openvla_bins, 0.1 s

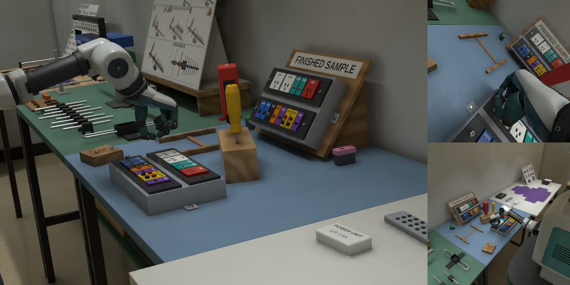R -124 -4 1602, 10 96 25, 72 -24 65, 0, tips 17 35 106, 19 56 108, 6 44 71, -10 41 63, -22 39 57. Base. Camera 455, -10 -96 -25

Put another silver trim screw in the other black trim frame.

129 129 127 128 129 128 0 129 128 128 128 128 128 128 128 128 128 128 128 128 128 128 128 128 128
